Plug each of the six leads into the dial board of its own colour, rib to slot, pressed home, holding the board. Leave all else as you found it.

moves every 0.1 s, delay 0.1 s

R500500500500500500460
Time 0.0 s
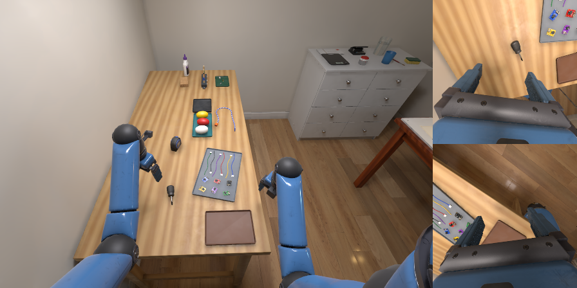C546 R555686358500599515570511430094e551654273 L433665372501599513589505455094e439637290

R498501500500505501460
R496502501499514503460
R493504503499525505500
R489507505498537508500
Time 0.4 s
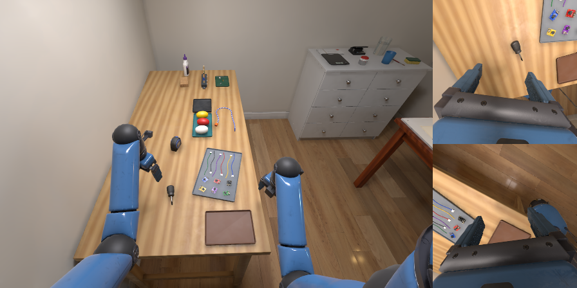C546 R554687358499599514558512420087e551654274 L433665372501599513589505455094e439637290

R486508505497544509460
R485508505497546509464
R484508504496547509500
R483508504495547508500
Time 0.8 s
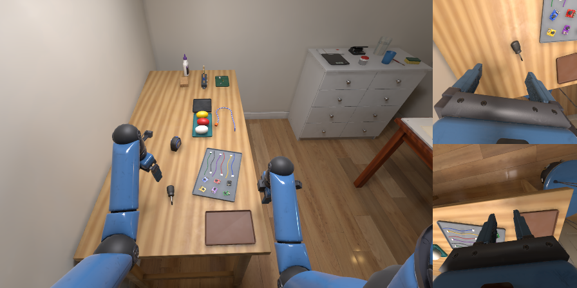C546 R548690360495599512494511401030e550653276 L433665372501599513589505455094e439637290

R482508505495547508500
R481508505495547508500
R480507506494547507500
R479507506493547507500
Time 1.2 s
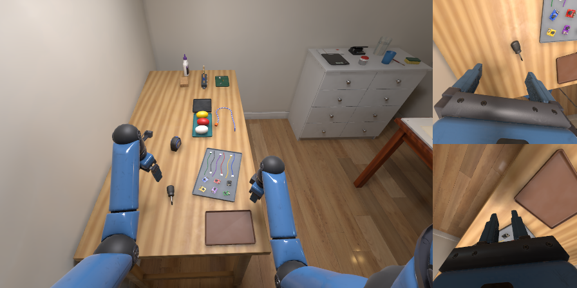C546 R539694363491599509429500430029e549653279 L433665372501599513589505455094e439637290

R479506507493547506500
R479506508492547506500
R479506509491547506500
R479506511491547505500
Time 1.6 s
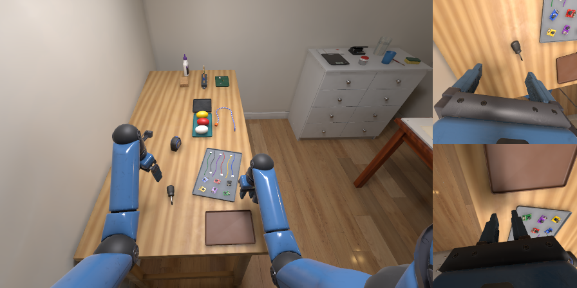C546 R530697366487599505401487495029e547651284 L433665372501599513589505455094e439637290

R478506512491547504500
R479506512490547504500
R479506513490547503500
R480506514489548503500
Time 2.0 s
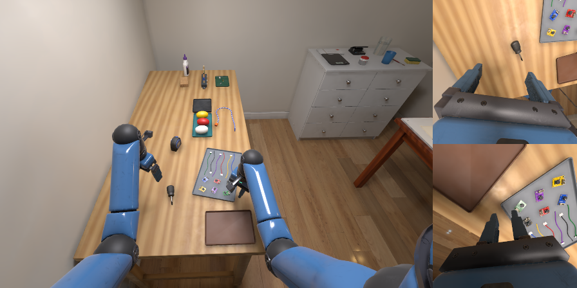C546 R520700372483599501424486563029e544648291 L433665372501599513589505455094e439637290

R482507514489545502500
R484509512490539502500
R488510509493529501500
R494509505497516500500
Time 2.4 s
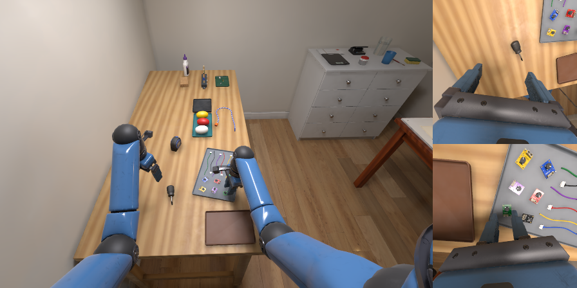C546 R513704377480598497477498597029e541643300 L433665372501599513589505455094e439637290

R498506501499506500500
L500499499
R500500500
hold
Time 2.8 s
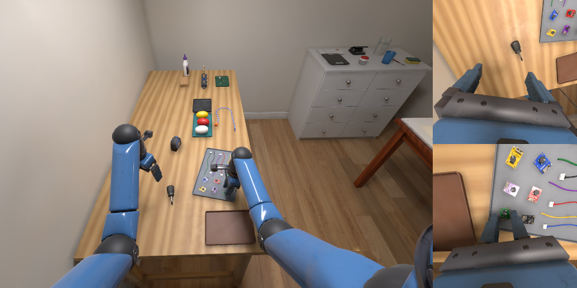C546 R512706378480598497486501599029e540641302 L433665372501599513589505455094e439637290

hold
R499503500
R498508499501500500500
R498511499
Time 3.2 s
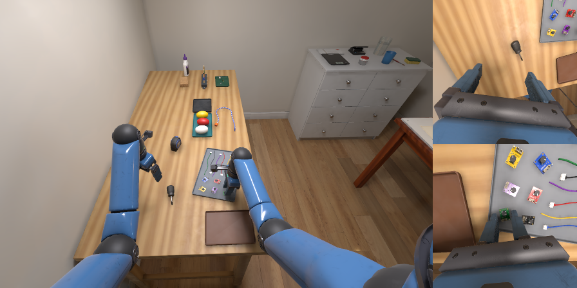C546 R511708378480598497486500599029e540641302 L433665372501599513589505455094e439637290

R500510499
R500506500
R500504500500500501470
hold
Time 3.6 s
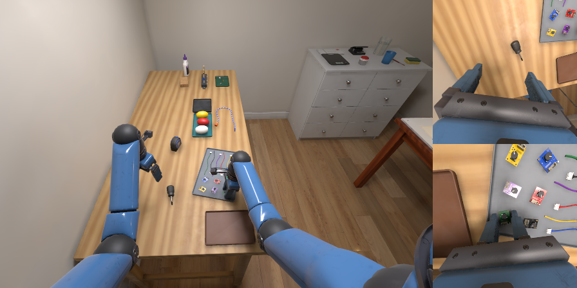C546 R511712378479598497486500599029e539641302 L433665372501599513589505455094e439637290

R500500500500500500500
hold
hold
hold
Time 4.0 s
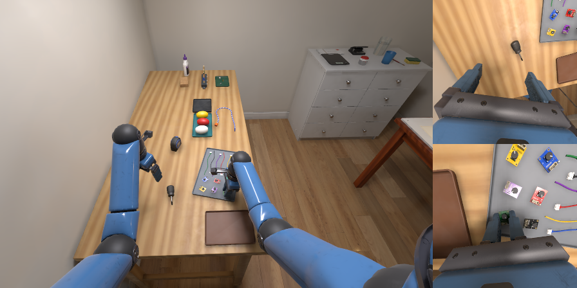C546 R511712378479598497486500599021e539641302 L433665372501599513589505455094e439637290

hold
R500497500500499500500
R500494499500497500500
R499492499500489500500
R499491497500478500500
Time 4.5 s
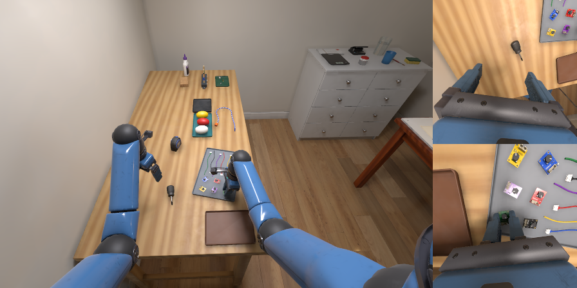C546 R511710378479598497482500598020e539641302 L433665372501599513589505455094e439637290

R499493496500466500500
R499498495500457499500
R500499496500452499500
R501499496500451500500
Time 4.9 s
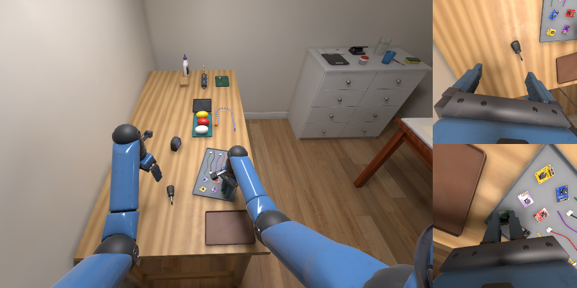C546 R510708376485598486432500574020e538638306 L433665372501599513589505455094e439637290

R501499496500451500500
R501500497500451500500
R502499499500451500500
R503499499500451500500
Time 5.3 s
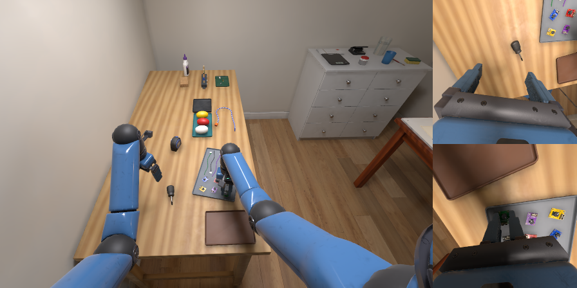C546 R511708375498598479400499507020e534633311 L433665372501599513589505455094e439637290

R502499501500451500500
R502500502500451500500
R501500503500450500500
R501500503500450500500
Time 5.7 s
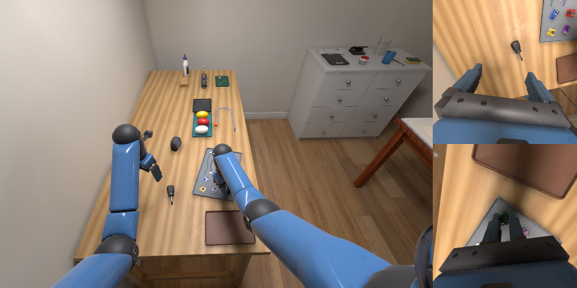C546 R512708375512598483423499437020e530632312 L433665372501599513589505455094e439637290

R500500504500452500500
R499501505501454500500
R498504503501463500500
R499508502500476499500
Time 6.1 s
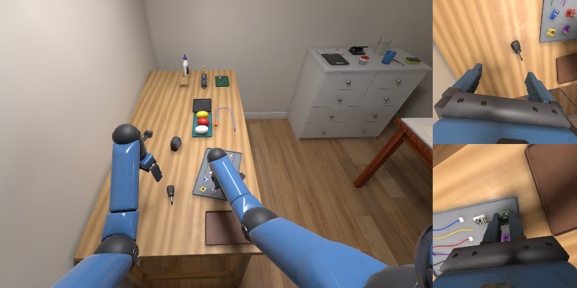C546 R512708377520598496483499401020e529635307 L433665372501599513589505455094e439637290

R500508502500487499500
R499505501500495500500
R500503500
hold
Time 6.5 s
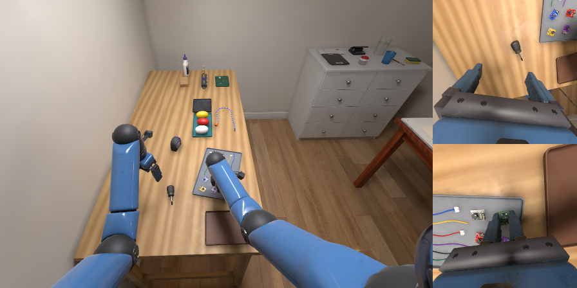C546 R512712378521598499500499400020e528636306 L433665372501599513589505455094e439637290

hold
R500500499500500500510
R500500499500500500509
hold
R500500500
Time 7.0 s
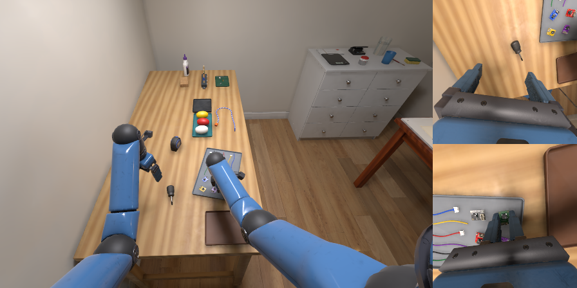C546 R512712378521598499500499400023e528636306 L433665372501599513589505455094e439637290

hold
R500498500 L505497504500504498500
R500495500 L512493511500510494500
R498488501 L521484520501519489500
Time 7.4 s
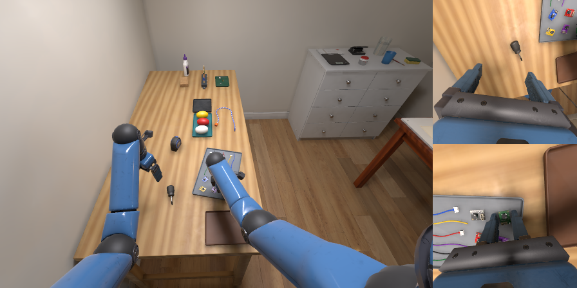C546 R512711378521598499500499400029e528636306 L434665372503599513588504453094e439636291

R496480503501498500492 L530474528503527484500
R494472512504493500500 L534465530505530481500
R493466524507486499500 L535459527507531480500
R491462535510479497500 L533454523509530480500
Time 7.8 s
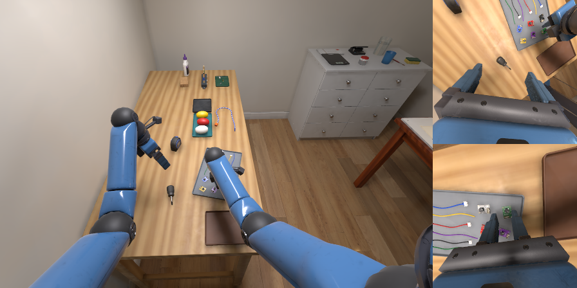C546 R510703380521598503505502400029e528637305 L446654383529595511564489424094e437625302

R489459544512474495500 L530451520510528480500
R488458549514471492500 L527447516512525480500
R487457551514471490500 L525445513513523480500
R487457550514471489500 L522444510513521480500
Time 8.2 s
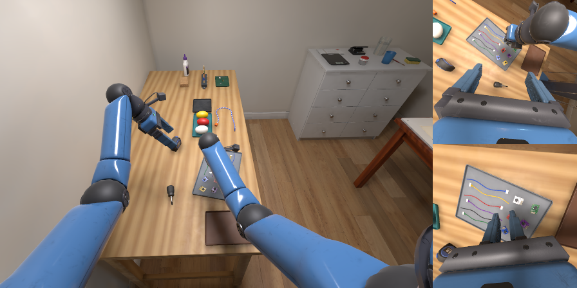C546 R505685399522593528542517411021e525632309 L460633392559581505523489403094e434608313

R487457549514471487500 L519444507513518481500
R486457548515472485500 L514452505512514484500
R486456548515472483500 L509465503509510488500
R486458546514474482500 L505480501505505493500
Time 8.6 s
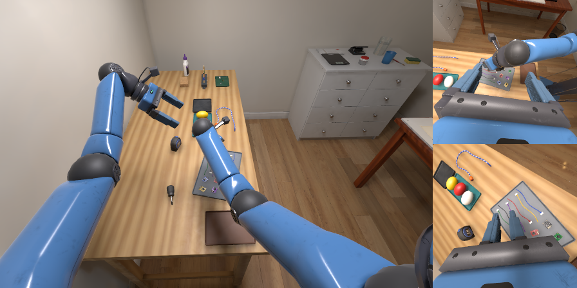C546 R500666421521580556579520442021e521624315 L468610396579561499494506400094e432592319

R486461544514476482500 L502492500
R489470534511481485500
R493483521507488490500
R497492511504494495500
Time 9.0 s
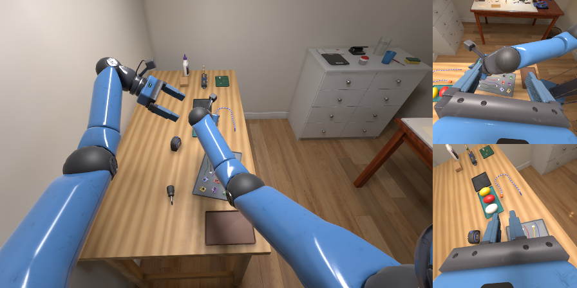C546 R494650440516562576597504477021e518615322 L470605396583556498490511401094e432589320

R499497503502498498500
hold
hold
hold
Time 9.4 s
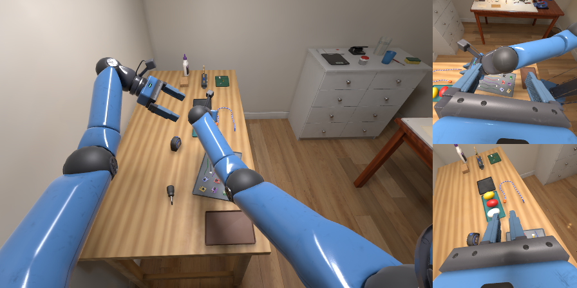C546 R493648442515559580598499482021e517613323 L470605396583556498490511401094e432589320

R500502500 L500501500
R500505500e501506500 L500505500e500505500
R500510500e501512500 L500510499e500511500
R500515500e501516500 L500514500e500515500
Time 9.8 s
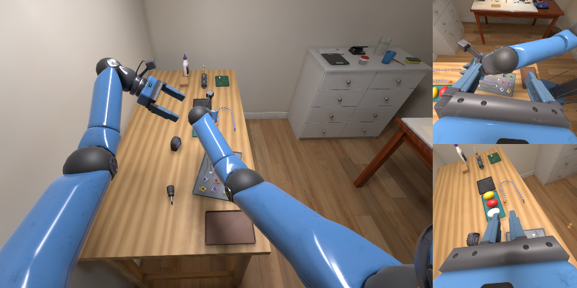C546 R493648443515559580598500482021e518613323 L470605396583556498490511401094e432589320

R500518500e501519500 L500518500e500518500
R500522500e501521500 L500523500e500522500
R500526500e500522500 L500527500e500524499
R500525500e501522500 L500525499e500523499
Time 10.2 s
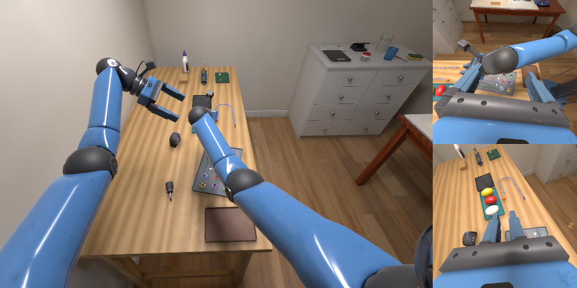C546 R493648443515559580598500482021e518613323 L470605396583556498490511401094e432590320

R500523499e501522499 L500523499e500522500
R500520499e501521499 L500519500e500520500
R500519499e500521500 L500519500e500520500
R500519500e500521500 L500519499e500520500
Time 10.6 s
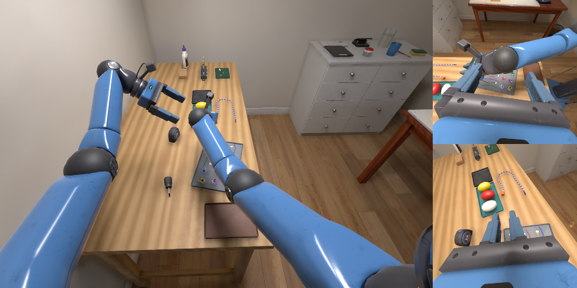C546 R493650442515559580598500482021e518613323 L469607396583556497490511401094e432590320

R500521500e500521500 L500521499e500521500
R500521500e500521500 L500521500e500521500
R500521500e500522500 L500522500e500521500
R500521500e500522500 L500521500e500522500
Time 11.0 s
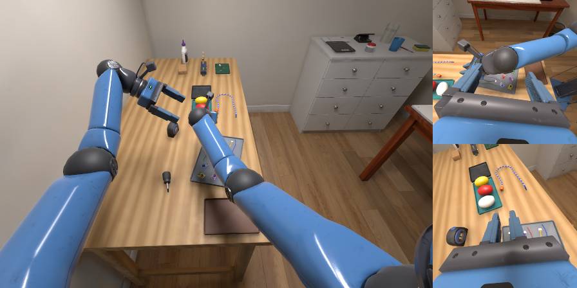C546 R493650442515559580598500482021e518613323 L469607396583556497490511401094e432590320

R500520500e501522500 L500520499e500522500
R500521499e501522500 L500521499e500522500
R500521499e501521499 L500521500e500521500
R500520500e500521500 L501520500e500520500
